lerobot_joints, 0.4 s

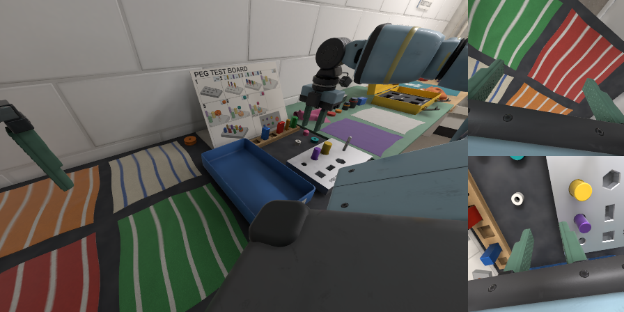R joints 80 123 -46 102 112 -89 -81, 276 -635 119, 0 -1 -100, -94 35 -1, 37. L joints 155 11 -82 88 120 -103 82, 432 -2 239, 0 0 -100, 0 100 0, 110. Torso joints 294. Base. Head -54 37. Camera 198 -71 369, 46 -65 -60, -81 -58 0
{"right_j1.pos": 79.8, "right_j2.pos": 123.1, "right_j3.pos": -46.0, "right_j4.pos": 102.4, "right_j5.pos": 112.3, "right_j6.pos": -89.2, "right_j7.pos": -81.3, "right_grip.pos": 34, "left_j1.pos": 154.8, "left_j2.pos": 11.2, "left_j3.pos": -82.4, "left_j4.pos": 87.7, "left_j5.pos": 120.2, "left_j6.pos": -103.4, "left_j7.pos": 82.2, "left_grip.pos": 100, "t1.pos": 294.3, "forward.pos": 0.0, "left.pos": 0.0, "turn_left.pos": 0.0, "pan.pos": -54.5, "tilt.pos": 37.2}

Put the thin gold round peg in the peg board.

{"right_j1.pos": 67.9, "right_j2.pos": 109.9, "right_j3.pos": -31.3, "right_j4.pos": 82.1, "right_j5.pos": 105.0, "right_j6.pos": -95.4, "right_j7.pos": -88.0, "right_grip.pos": 34, "left_j1.pos": 154.7, "left_j2.pos": 11.2, "left_j3.pos": -82.4, "left_j4.pos": 87.6, "left_j5.pos": 120.2, "left_j6.pos": -103.4, "left_j7.pos": 82.2, "left_grip.pos": 100, "t1.pos": 294.3, "forward.pos": 0.0, "left.pos": 0.0, "turn_left.pos": 0.0, "pan.pos": -54.4, "tilt.pos": 37.2}
